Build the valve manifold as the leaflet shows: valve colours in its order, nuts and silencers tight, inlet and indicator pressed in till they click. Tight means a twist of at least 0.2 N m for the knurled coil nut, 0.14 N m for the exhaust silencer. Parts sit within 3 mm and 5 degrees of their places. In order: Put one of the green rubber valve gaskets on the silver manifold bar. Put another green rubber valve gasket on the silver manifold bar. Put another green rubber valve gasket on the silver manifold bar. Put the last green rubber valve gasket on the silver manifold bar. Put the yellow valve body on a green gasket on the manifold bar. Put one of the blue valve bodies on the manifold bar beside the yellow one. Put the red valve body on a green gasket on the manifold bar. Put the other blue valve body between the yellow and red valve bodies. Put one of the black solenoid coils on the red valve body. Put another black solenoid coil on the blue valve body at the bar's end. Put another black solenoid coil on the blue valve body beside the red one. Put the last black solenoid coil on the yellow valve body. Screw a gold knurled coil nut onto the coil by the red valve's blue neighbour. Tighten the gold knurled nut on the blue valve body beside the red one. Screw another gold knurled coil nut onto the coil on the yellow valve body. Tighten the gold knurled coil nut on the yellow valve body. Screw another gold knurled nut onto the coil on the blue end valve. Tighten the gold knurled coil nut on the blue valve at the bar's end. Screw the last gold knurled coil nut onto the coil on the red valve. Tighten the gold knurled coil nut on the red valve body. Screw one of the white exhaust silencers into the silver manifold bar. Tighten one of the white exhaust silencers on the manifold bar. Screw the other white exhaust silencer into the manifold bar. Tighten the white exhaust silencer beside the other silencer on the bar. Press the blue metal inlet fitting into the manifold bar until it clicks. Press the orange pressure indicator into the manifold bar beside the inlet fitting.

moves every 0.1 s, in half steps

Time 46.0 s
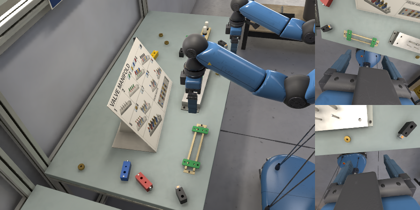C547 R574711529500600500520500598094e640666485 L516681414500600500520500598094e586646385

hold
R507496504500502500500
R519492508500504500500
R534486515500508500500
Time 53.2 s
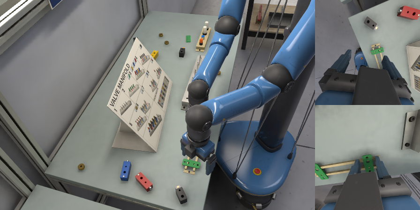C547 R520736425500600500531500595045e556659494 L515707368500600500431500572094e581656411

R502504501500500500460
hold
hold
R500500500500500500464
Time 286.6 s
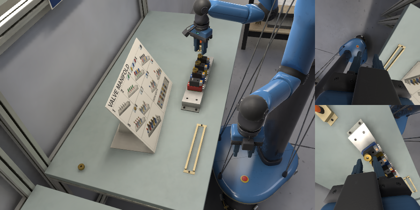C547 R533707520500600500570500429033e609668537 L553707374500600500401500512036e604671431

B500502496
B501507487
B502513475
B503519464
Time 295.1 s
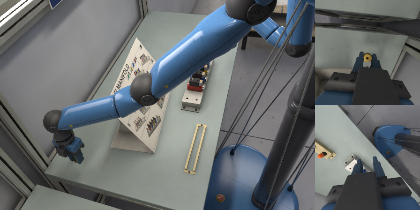C547 R570707530500600500564500423033e621669471 L402723386500600500408500539025e478641393

hold
L500500500
hold
hold
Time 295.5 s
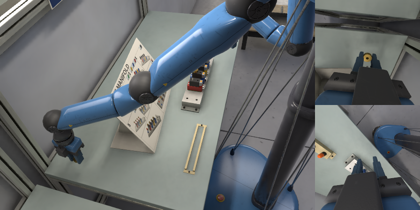C547 R570707529500600500564501423033e622669471 L402723386500600500408500539025e477640393

L502482501
L506468499
L528464492500498500500
L555468484500496500500
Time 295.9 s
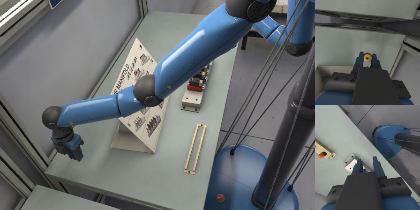C547 R570707530500600500564501423033e622669471 L404718385500600500408500538025e483645393

L583476478500496500500
L603482474500494500500
L612490471501494498500
L617494472500494497500
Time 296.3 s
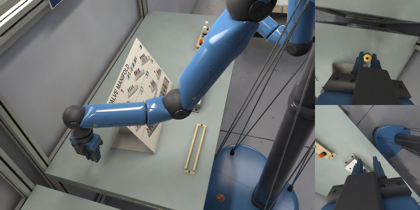C547 R570707529500600500564501423033e622669471 L425713380499600501406499535025e504661392

L619496476500494497500
L619498485498492499500
L618498502498492499500
L616496521501492498500
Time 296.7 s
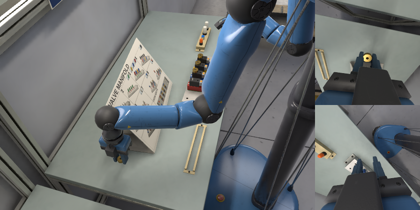C547 R570707529500600500564501423033e622669471 L450713377499600500405499530025e528669395

L609494544501490498500
L600494565500490497500
L583496582500490497500
L570496594500490500500
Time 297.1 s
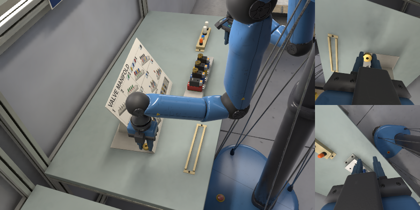C547 R570707530500600500564501423033e622669471 L472711391500600500403500523025e549671399

L562496601502490501500
L558496605503490500500
L557494607501490498500
L557494607501490498500
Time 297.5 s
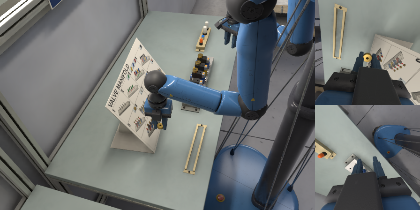C547 R570707530500600500564501423033e622669471 L485710413499600499401500515025e561670396

L555496606503490500500
L555496606503492500500
L555494609503492500500
L555494609501490498500
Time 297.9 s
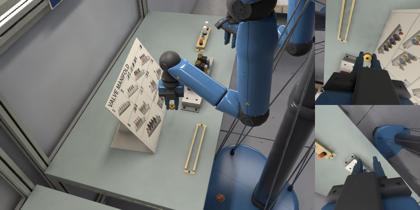C547 R570707529500600500564501423033e622669471 L497708436499600499400499509025e559670389

L557496607503490497500
L555496609504490498500
L555496609501490498500
L557496610501490498500
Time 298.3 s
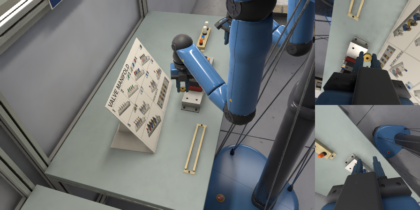C547 R570707529500600501564501423033e622669471 L509708460499600500400499501025e549671394

L553500602501492498500
L547506591501492498500
L533510567
L519512539501496498500
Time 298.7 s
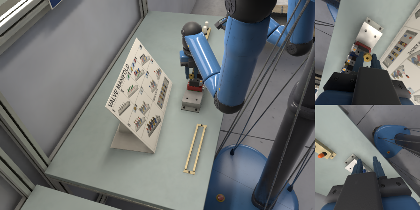C547 R570707530500600500564501423033e622669471 L518708477500600500400500496025e544671406

L510510519
hold
R501498498 L500500500502500501500
hold
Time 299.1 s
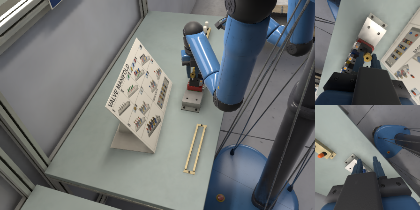C547 R570707530500600500564501423033e622668471 L520710481500600500400500495025e544671407

hold
L502506501
L500514500
L500516500
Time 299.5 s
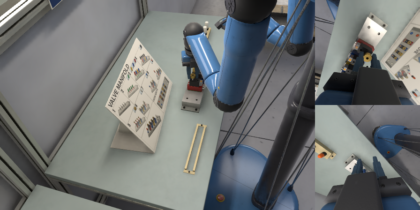C547 R570707530500600500564501423033e622668471 L520712481500600500400500495025e544671406

L500516500498504499500
L501510498498540499500
L500504500500586500500
L500504500500612500500
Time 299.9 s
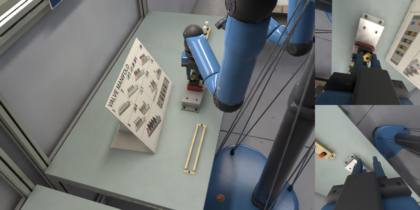C547 R570707529500600501564501423033e622668471 L520713481500600500401500516025e544671406

L500504500500616500500
L500504500500618500500
L500504500500618500500
L500504500499618502500
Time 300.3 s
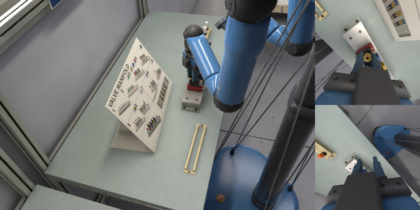C547 R570707529500600500564501423033e622668471 L520713481500600500450500586025e544671406

L500504500499618502500
L498504499500618500500
L498504499500618500500
L498504499500618500500
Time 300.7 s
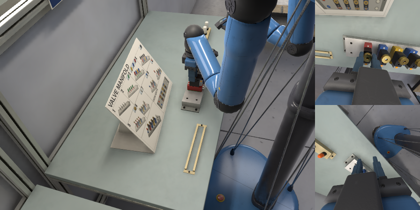C547 R571707529500600500564501423033e622668471 L520713480499600500545500589025e544671406

L500504500500618500500
L500504500499616502500
L500504500499618502500
L500504500499618502500
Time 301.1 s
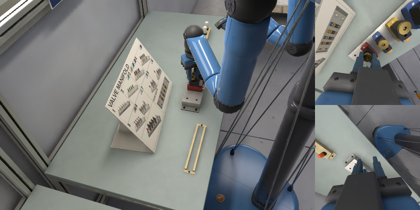C547 R570707529500600501564501423033e622668471 L520713480500600501598500522025e544671405

L500504500500618500500
L500504500500618500500
L500504500499618502500
L500504500499618502500
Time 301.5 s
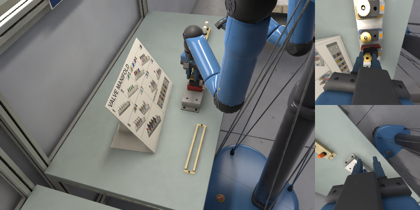C547 R570707529500600500564501423033e622668471 L520714480500600501579500438025e544671406

L500504500500618500500
L500504500500618500500
L500504500499616502500
L500504500499618502500
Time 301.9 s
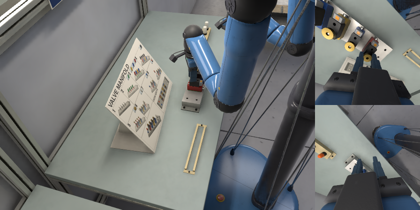C547 R570707529500600500564501423033e622668471 L520714481500600500502500400025e544671406

L500504500500618500500
L500504500500618500500
L500504500499614502500
L500504500499578502500
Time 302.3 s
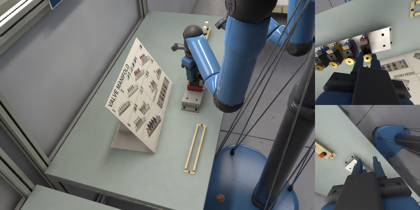C547 R570707529500600500564501423033e622668471 L520714481500600500424500435025e544671406

L500504500500532500500
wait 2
L500504500500500500510
L500504500500500500508
hold
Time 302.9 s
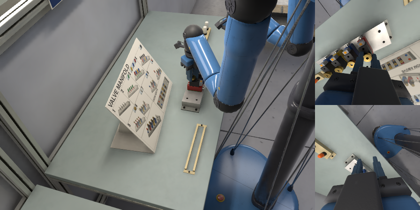C547 R570707529500600500564501423033e622668471 L520714481500600500416500446025e544671406

hold
hold
hold
L501498498500498500500
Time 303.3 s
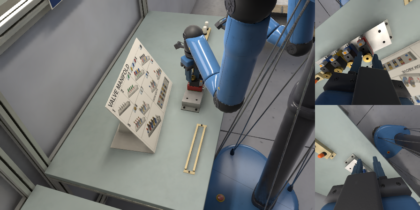C547 R570707530500600500564501423033e622669471 L520714481500600500416500446033e544671406

L501498498500460500500
L501496498500414500500
L500496500500390500500
L500498500500384500500
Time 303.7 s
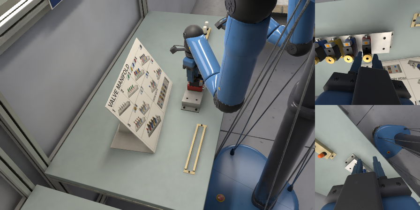C547 R570707529500600500564501423033e622668471 L520714481500600500456500410033e544671406

L500500500500384500500
L500500500500384500500
L500500500500384500500
L500500500500384500500
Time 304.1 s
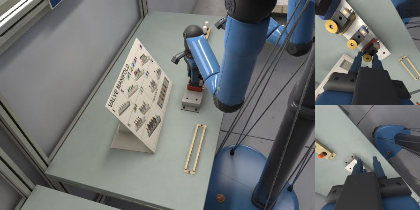C547 R570707530500600500564501423033e622668471 L520714481500600500541500409033e544671406

L500500500500384500500
L500500500500384500500
L500500500500382500500
L500500500500384500500
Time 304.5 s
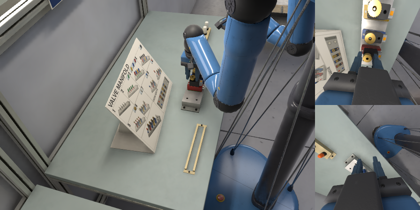C547 R570707529500600500564501423033e622668471 L520714481500600500597500475033e544671406

L500498500500384500500
L500498500502384501500
L500500500502384501500
L501500498501384498500
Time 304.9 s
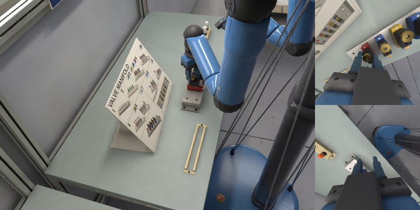C547 R570707529500600500564501423033e622668471 L520714481499600500581501559033e544671406

L501500498501384498500
L500500500500384500500
L500500500500384500500
L500500500500384500500
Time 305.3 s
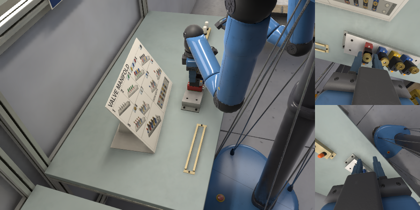C547 R570707529500600500564501423033e622668471 L520714481500600500506500600033e544671406

L500500500500384500500
L500500500502384501500
L500498500502382501500
L500498500501382498500
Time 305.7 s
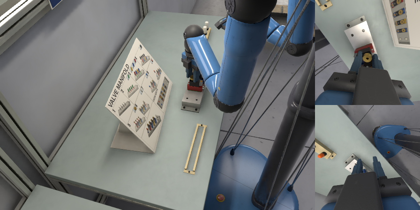C547 R570707529500600500564501423033e622668471 L520714481499600500426500567033e544671406

L500500500501384498500
L500500500500388500500
L500500500500424500500
L500500500500470500500
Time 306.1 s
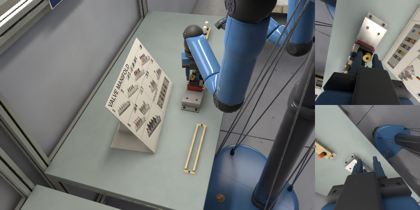C547 R570707529500600500564501423033e622668471 L520714481500600500400500497033e544671406

hold
hold
L500500500500500500467
hold
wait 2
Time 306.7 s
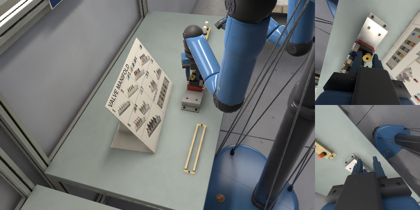C547 R570707529500600500564501423033e622668471 L520714481500600500400500495033e544671406

hold
hold
L500498500500520500500
L500498500500564500500
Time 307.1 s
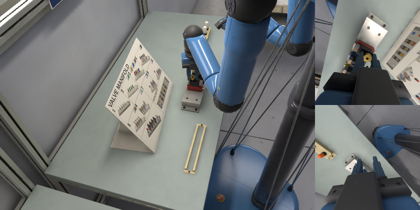C547 R570707529500600500564501423033e622668471 L520714481500600500400500497025e544671406

L500498500500600500500
L500498500500614500500
L500498500500616500500
L500498500500616500500
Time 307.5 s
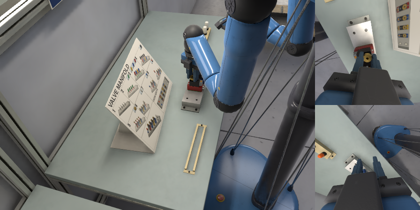C547 R570707529500600500564501423033e622668471 L520714481500600500432500573025e544671406

L500498500500616500500
L500498500500616500500
L500498500500618500500
L500498500500618500500
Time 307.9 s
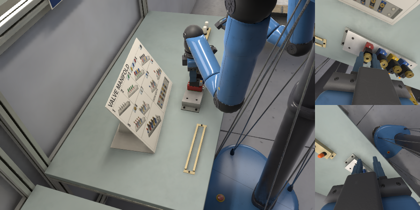C547 R570707529500600500564501423033e622668471 L520714481500600500514500599025e544671406

L500498500500616500500
L500498500500616500500
L500498500500616500500
L500498500499616502500
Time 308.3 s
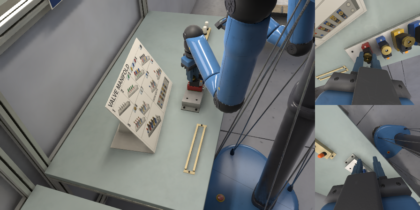C547 R570707529500600500564501423033e622668471 L520714480500600500586500552025e544671406

L500498500499616502500
L500498500500616500500
R500500500 L500498500500616500500
L500498500500616500500
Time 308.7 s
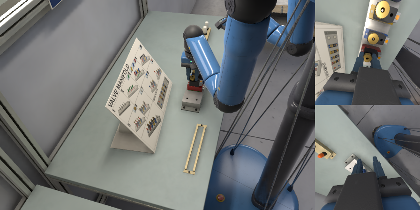C547 R570707529500600500564501423033e622668471 L520714480500600500594500467025e544671406

L500498500500616500500
L500498500500616500500
L500498500500618500500
L500498500500616500500
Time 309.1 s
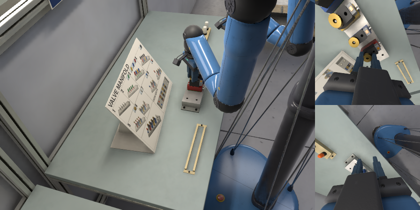C547 R570707530500600500564501423033e622669471 L520714481500600500534500406025e544671406

L500498500500616500500
L500498500500616500500
L500498500500618500500
L500498500500618500500
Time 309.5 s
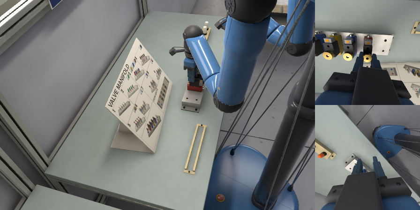C547 R570707530500600500564501423033e622669471 L520714481500600500458500409025e544671406

L500498500500598500500
L500498500500552500500
hold
hold
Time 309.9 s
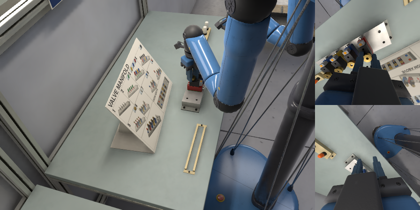C547 R570707530500600500564501423033e622669471 L520714481500600500416500446025e544671406

L500498500500500500510
L500498500500500500508
hold
hold
hold
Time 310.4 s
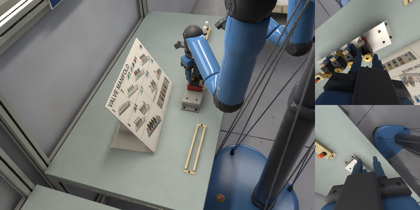C547 R570707530500600500564501423033e622668471 L520714481500600500416500446033e544671406

L501500498
L501500498500496500500
L500500500500460500500
L500500500500414500500
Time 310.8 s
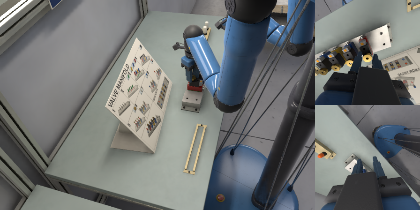C547 R570707529500600500564501423033e622668471 L520714481500600500430500429033e544671406

L500500500500390500500
L500500500500384500500
L500500500500384500500
L500500500500384500500
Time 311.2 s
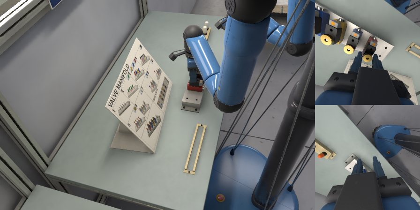C547 R570707530500600500564501423033e622668471 L520714481500600500510500400033e544671406

L501500498500384500500
L501500498500384500500
L500498500500384500500
L500498500500384500500
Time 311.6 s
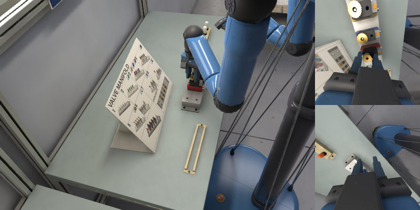C547 R570707529500600500564501423033e622669471 L520714481500600500583500445033e544671406

L500500500500384500500
L500500500500384500500
L500500500500384500500
L500500500500384500500
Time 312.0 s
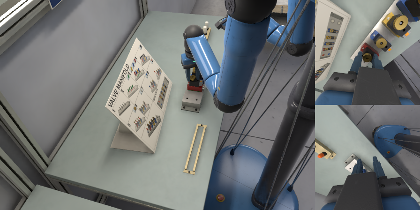C547 R570707530500600500564501423033e622668471 L520714481500600500596501529033e544671406

L500500500500384500500
L500498500503384500500
L500498500503384500500
L500500500500384500500
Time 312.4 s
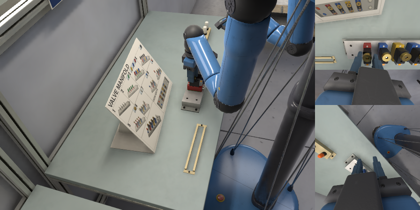C547 R570707529500600500564501423033e622669471 L520714481499600500538500593033e544671406

L500500500500384500500
L500500500500384500500
L500500500501382498500
L500500500501384498500
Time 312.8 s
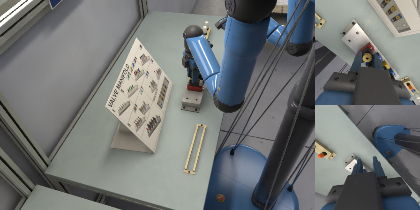C547 R570707530500600500564501423033e622669471 L520714481500600500452500588033e544671406

L501498498500384500500
L500498500500384500500
L500500500502384501500
L500500500500386500500
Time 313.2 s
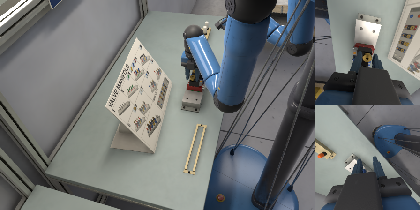C547 R570707530500600500564501423033e622668471 L520714481500600500402500519033e544671406

L500500500500424500500
L500500500500470500500
hold
hold
L500500500500500500467
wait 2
